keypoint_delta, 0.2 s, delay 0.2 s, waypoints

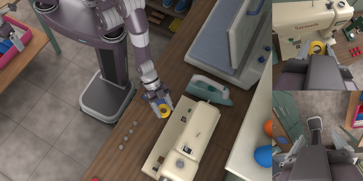R -525 802 598, 0 100 0, -89 0 46, 94. L 127 948 346, 41 64 -65, -84 -1 -54, 55. Camera 2099, 0 91 42, 100 0 0

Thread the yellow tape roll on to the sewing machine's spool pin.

R500499500501501499501501499 L514450485505500504493500495
